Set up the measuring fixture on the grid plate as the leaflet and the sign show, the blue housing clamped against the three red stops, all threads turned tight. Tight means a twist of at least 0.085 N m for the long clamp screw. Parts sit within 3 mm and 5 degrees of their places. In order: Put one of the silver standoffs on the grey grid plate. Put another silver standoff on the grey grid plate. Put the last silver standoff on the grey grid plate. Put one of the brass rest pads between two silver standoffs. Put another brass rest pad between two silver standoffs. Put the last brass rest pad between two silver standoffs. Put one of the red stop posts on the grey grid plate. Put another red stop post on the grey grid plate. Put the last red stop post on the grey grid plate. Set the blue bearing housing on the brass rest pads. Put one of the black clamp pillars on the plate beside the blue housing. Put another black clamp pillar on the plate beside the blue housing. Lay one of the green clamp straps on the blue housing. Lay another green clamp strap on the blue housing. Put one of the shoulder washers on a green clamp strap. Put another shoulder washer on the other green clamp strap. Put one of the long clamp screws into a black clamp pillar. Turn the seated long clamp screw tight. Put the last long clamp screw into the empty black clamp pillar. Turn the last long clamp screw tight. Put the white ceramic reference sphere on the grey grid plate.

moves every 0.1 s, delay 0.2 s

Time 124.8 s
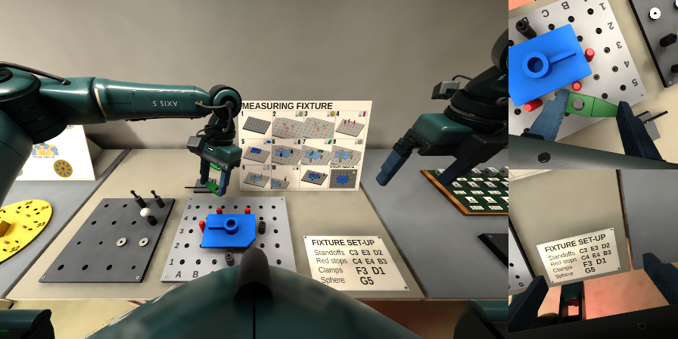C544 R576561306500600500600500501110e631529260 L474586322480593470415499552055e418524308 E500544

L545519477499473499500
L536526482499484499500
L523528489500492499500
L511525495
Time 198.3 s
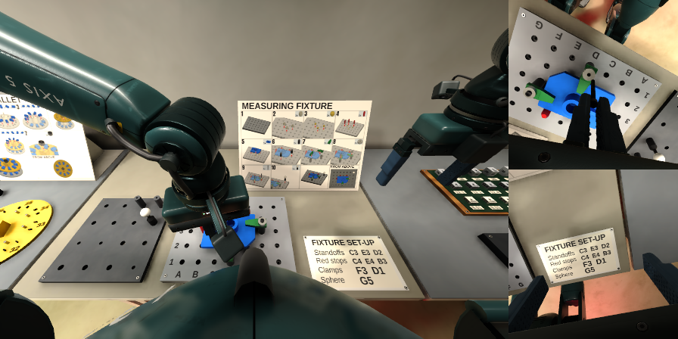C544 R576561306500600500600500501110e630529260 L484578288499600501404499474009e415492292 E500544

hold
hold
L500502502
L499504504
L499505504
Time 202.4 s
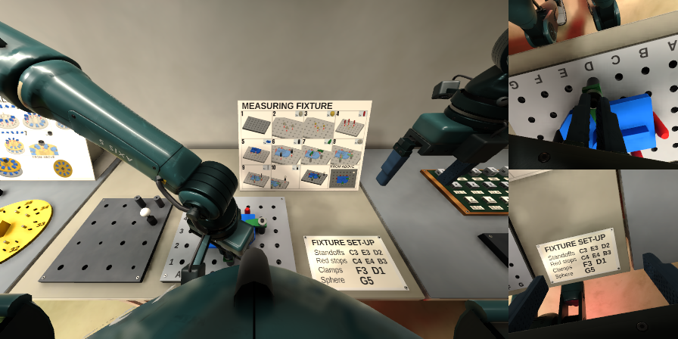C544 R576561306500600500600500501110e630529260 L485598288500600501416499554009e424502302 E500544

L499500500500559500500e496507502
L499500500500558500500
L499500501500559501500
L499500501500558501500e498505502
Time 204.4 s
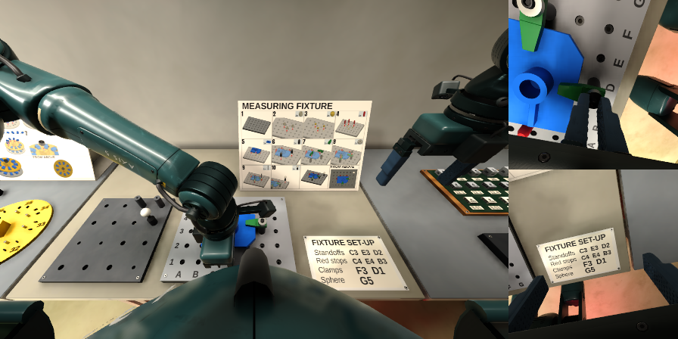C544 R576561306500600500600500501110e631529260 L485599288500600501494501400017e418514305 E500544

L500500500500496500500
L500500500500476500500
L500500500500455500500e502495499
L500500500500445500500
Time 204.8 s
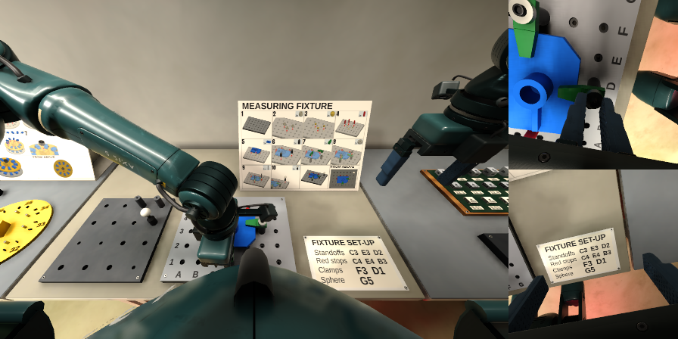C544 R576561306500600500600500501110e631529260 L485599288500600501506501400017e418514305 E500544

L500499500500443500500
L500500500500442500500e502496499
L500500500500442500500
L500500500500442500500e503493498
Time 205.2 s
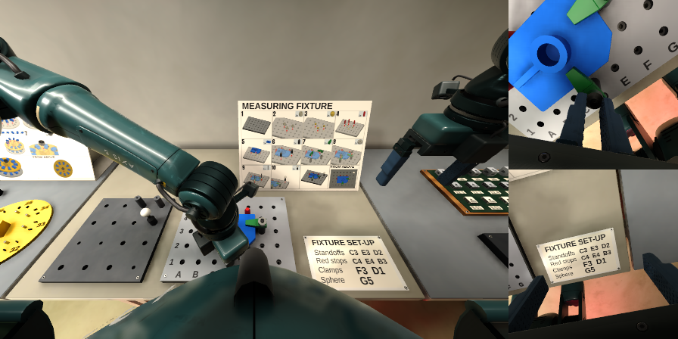C544 R576561306500600500600500501110e631529260 L485598288500600501577501436017e419512305 E500544

L500500500500442500500
L500500500500442500500
L500500500500443499500e501494498
L500500500500443499500
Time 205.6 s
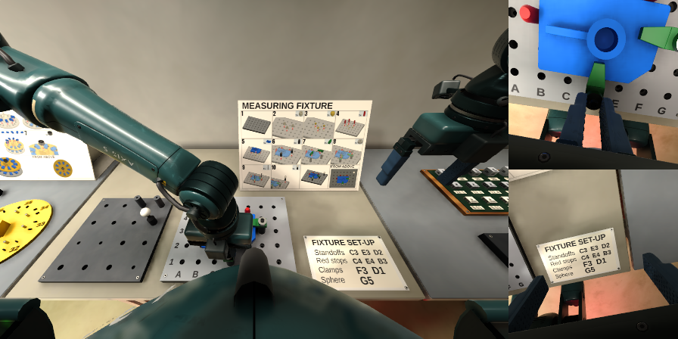C544 R576561306500600500600500501110e631529260 L485598288499600501600501505017e420510304 E500544

L500500499500443500500
L500500499500442500500
L500500500500442500500e503493498
L500500500500442500500
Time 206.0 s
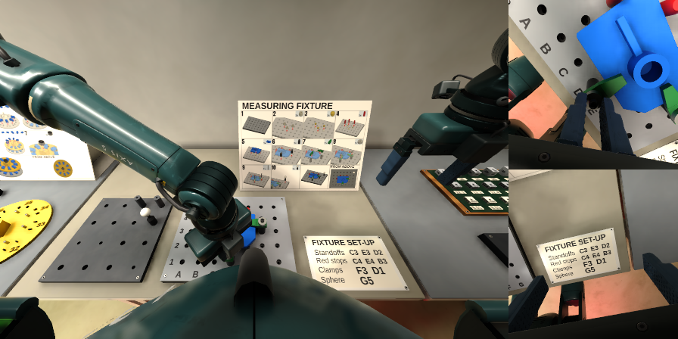C544 R576561306500600500600500501110e631529260 L485598288500600501563499577017e421508304 E500544

L500500501500442500500
L500500500500442500500e503493498
L500500500500442500500
L500500500500442500500
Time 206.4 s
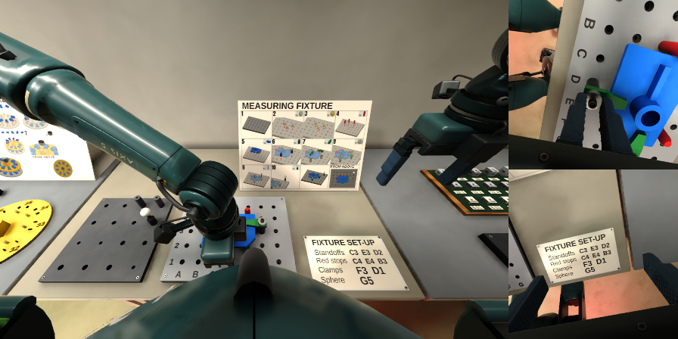C544 R576561306500600500600500501110e631529260 L485598288500600501484499599017e422506303 E500544

L500500500500443500500e504492497
L500500500500442500500
L500500500500442500500
L500499500500442500500e505491496
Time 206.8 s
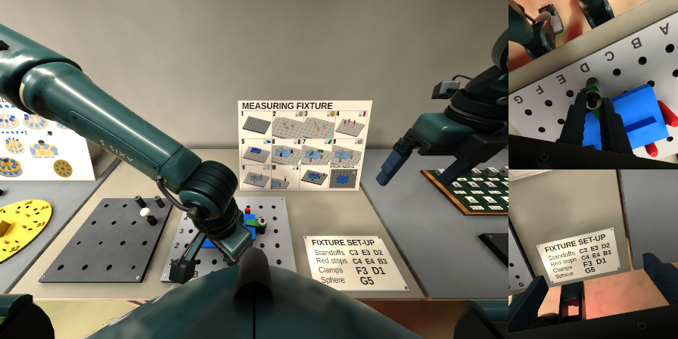C544 R576561306500600500600500501110e631529260 L485598288500600501416499554017e423503302 E500544

L499500500500443500500
L500500500500443500500
L500500500500442500500e508490495
L500500500500442500500
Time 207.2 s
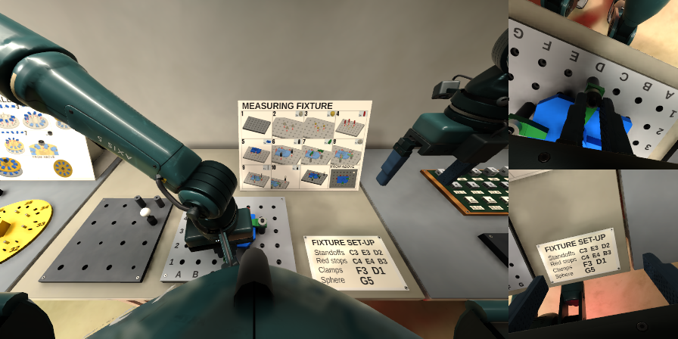C544 R576561306500600500600500501110e631529260 L485598288500600501404500473017e425499301 E500544

L500500499500446500500
L500500500500466500500
L500500500500487500500
hold
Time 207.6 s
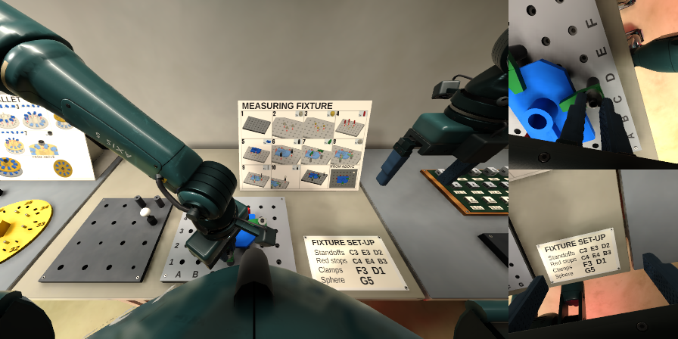C544 R576561306500600500600500501110e631529260 L485598288500600501451501413017e428495299 E500544

hold
L500500500500500500483
hold
hold
hold
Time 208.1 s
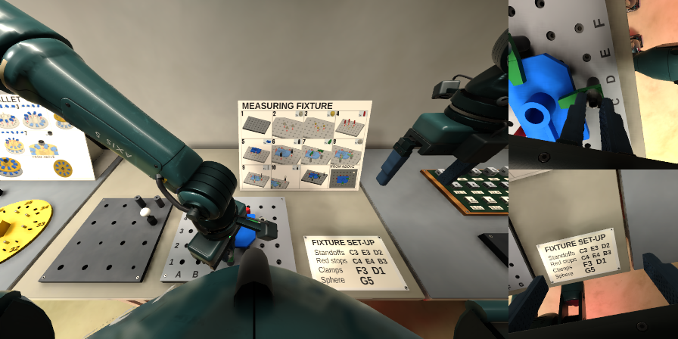C544 R576561306500600500600500501110e631529260 L485598288500600501456501410013e429495298 E500544

L500500500500504500500
L500500500500524500500
L500500500500545500500
L500500500500556500500e494509504
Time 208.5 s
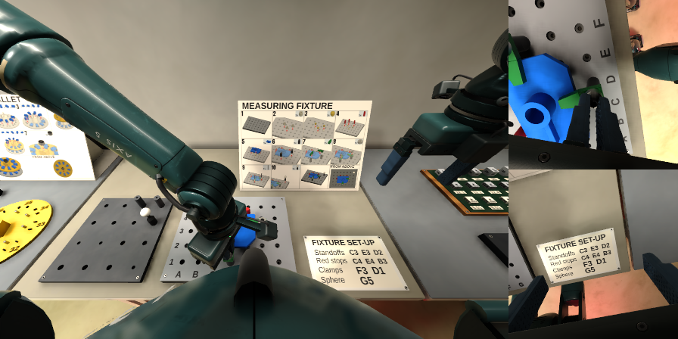C544 R576561306500600500600500501110e631529260 L485598288500600501454501411009e429495298 E500544

L500500500500557500500
L500500500500558500500
L500500500500558500500e495508504
L499500500500558500500
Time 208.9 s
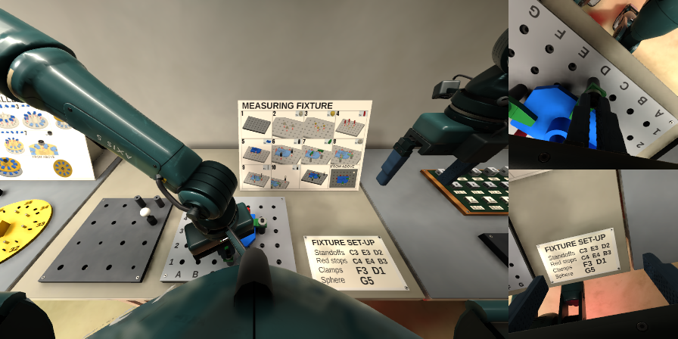C544 R576561306500600500600500501110e631529260 L485598288500600501403500475009e425500301 E500544

L499500500500558500500
L499500500500558500500e496507502
L499500500500557500500
L499500500500557500500
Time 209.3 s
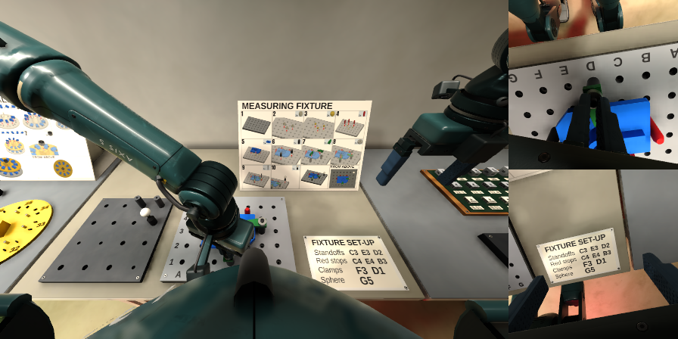C544 R576561306500600500600500501110e630529260 L485598288500600501417500556009e423503302 E500544

L499500500500558500500e497506502
L499500500500558500500
L499500501501558500500
L499500501501558500500e497505501
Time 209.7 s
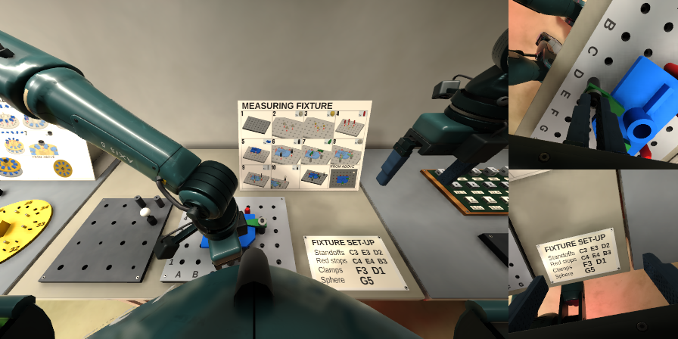C544 R576561306500600500600500501110e631529260 L485598288500600501486500599009e422506303 E500544

L499500501500558500500
L499500501500558501500
L499500501501557500500e498504501
L499500501501558500500
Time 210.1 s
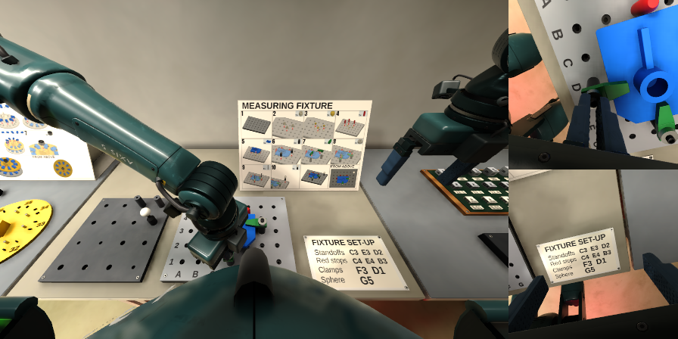C544 R576561306500600500600500501110e630529260 L485598288500600500557499582009e421508304 E500544

L499500501500558500500
L499500502500557500500e498503501
L499500502500558500500
L500500502501558500500
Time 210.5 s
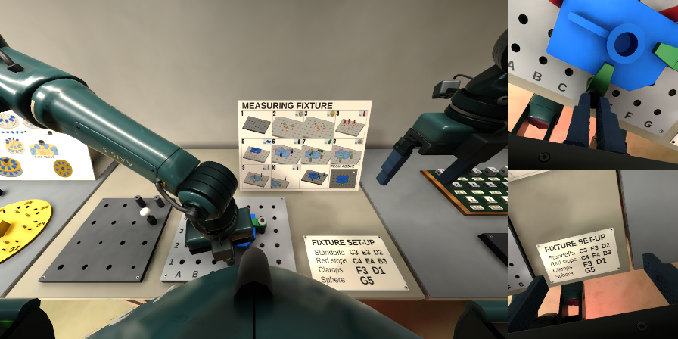C544 R576561306500600500600500501110e631529260 L485598288500600501599500512009e419511304 E500544

L500500502501558500500e500502500
L500500502501558500500
L500500501501557500500
L500499501501557500500e499503501
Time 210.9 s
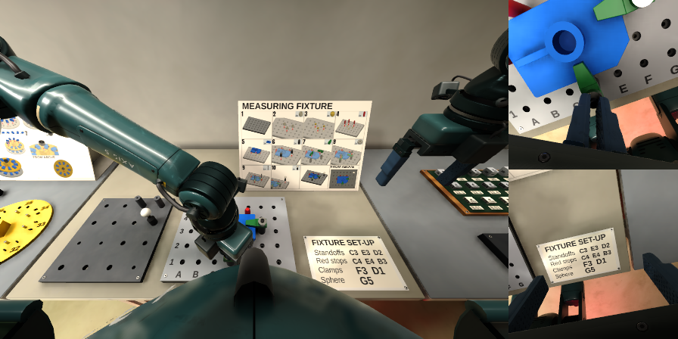C544 R576561306500600500600500501110e631529260 L485598288500600500567500426009e419512305 E500544

L500499501501554500510
L500499501500535500508
L500500500500513500500
hold
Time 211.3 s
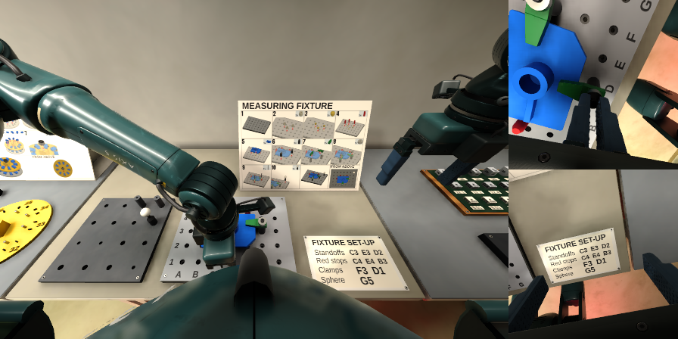C544 R576561306500600500600500501110e631529260 L485598288500600501503501400012e418514305 E500544

L500500500500496500500
L500500500500477500500e502496499
L500500500500455500500
L500500500500444500500
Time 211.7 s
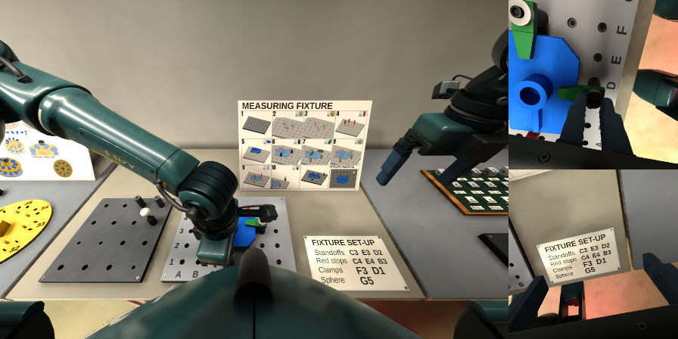C544 R576561306500600500600500501110e631529260 L485598288500600501493501400017e418514305 E500544

L500500500500442500500e502495499
L500500500500443500500
L500500500500443500500
L500500500500442500500e502495499
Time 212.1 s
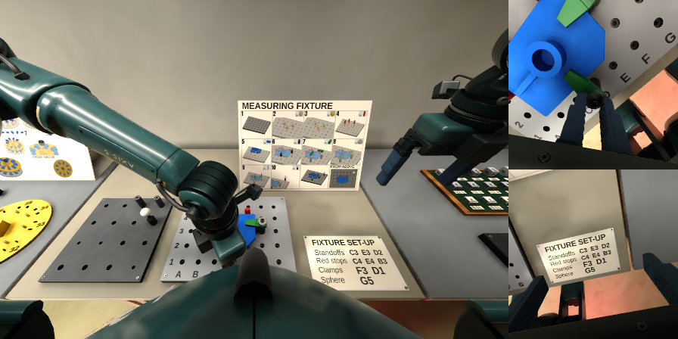C544 R576561306500600500600500501110e631529260 L485598288500600501569501428017e419512305 E500544

L500500500500442500500
L500500500500442500500
L500500500500442500500e502495498
L500500500500442500500
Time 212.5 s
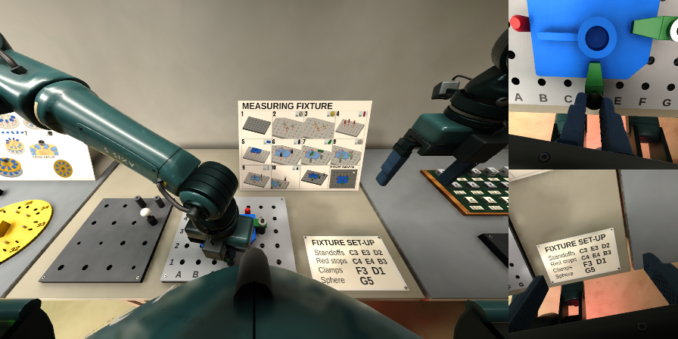C544 R576561306500600500600500501110e631529260 L485599288499600501600501492017e420511304 E500544

L500500499500442500500
L500500500500442500500e502495499
L500500500500442500500
L500500500500443500500e503492498
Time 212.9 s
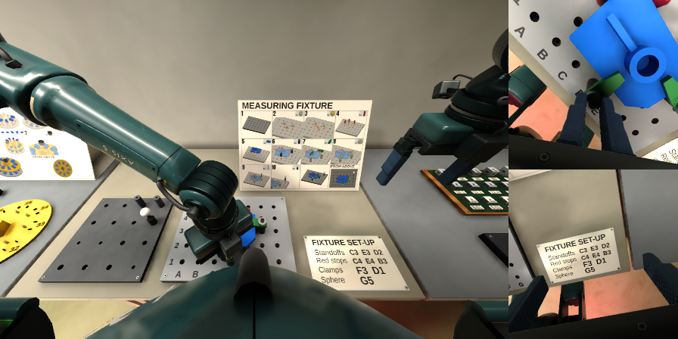C544 R576561306500600500600500501110e631529260 L485598288500600501564500577017e421508304 E500544

L500500500500443500500
L500499500500442500500
L500500500500442500500e504493497
L500500500500442500500
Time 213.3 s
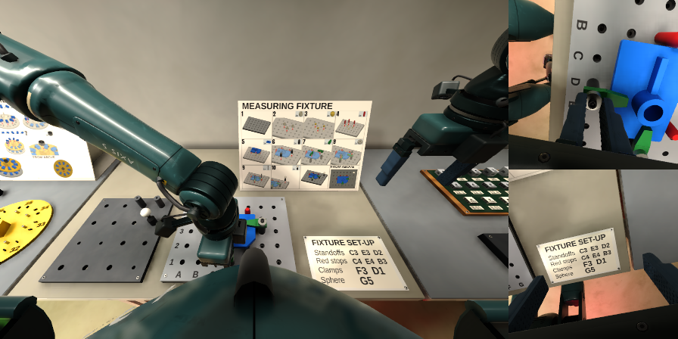C544 R576561306500600500600500501110e631529260 L485599288500600501496499600017e422506303 E500544

L500500499500442500500
L500500499500442500500
L500500500500442501500e507491497
L500500500500442501500
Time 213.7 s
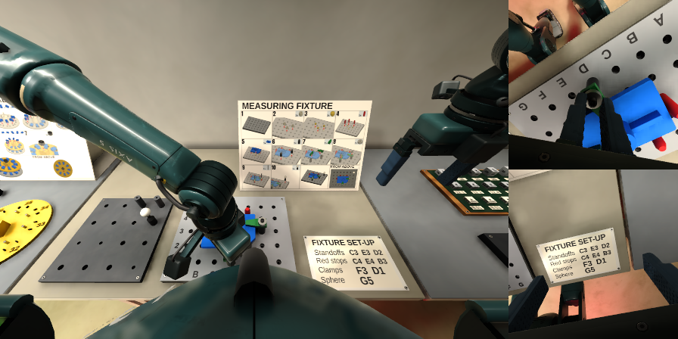C544 R576561306500600500600500501110e631529260 L485598288500600501422500563017e423504302 E500544

L500500500500442500500
L500500500500442500500
L500500500500443500500e508489495
L500500500500443500500
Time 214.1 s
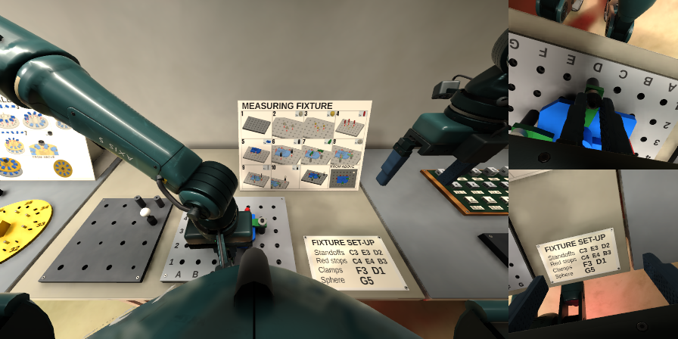C544 R576561306500600500600500501110e630529260 L485598288500600501401500484017e425500301 E500544

L500500500500446500500
L500500500500466500500
L500500500500486501500
hold
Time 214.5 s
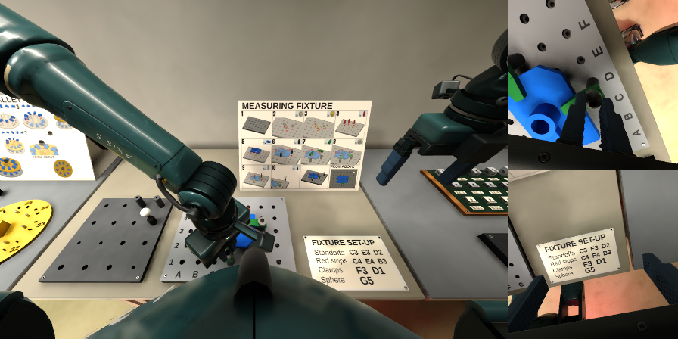C544 R576561306500600500600500501110e631529260 L485598288500600501444501417017e428496299 E500544

hold
L500500500500501500483
hold
hold
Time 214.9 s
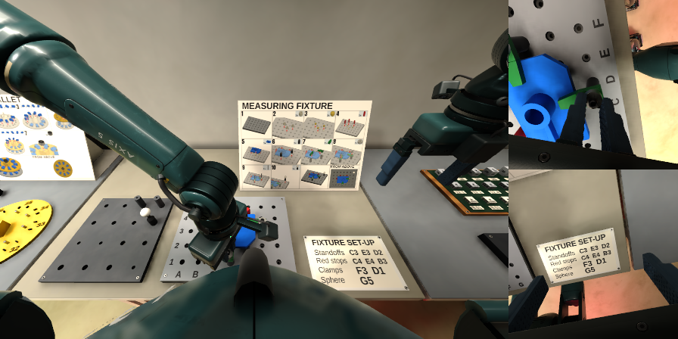C544 R576561306500600500600500501110e631529260 L485598288499600501455500411016e429495299 E500544

hold
L500500500500504499500
L500500500500523499500
L500500500500545500500
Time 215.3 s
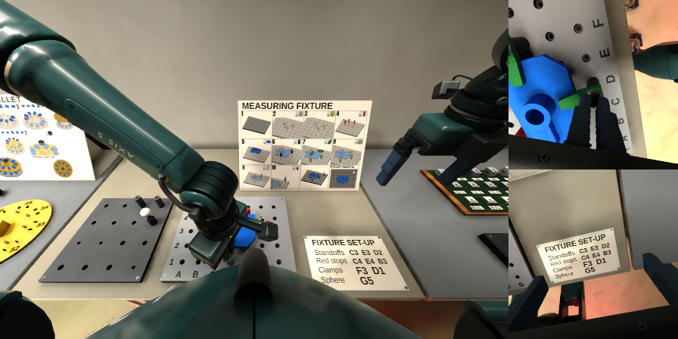C544 R576561306500600500600500501110e631529260 L485598288499600501454501411008e429495299 E500544

L500500500500556500500e495509504
L500500500500557500500
L500500500500557500500
L500500500500558500500
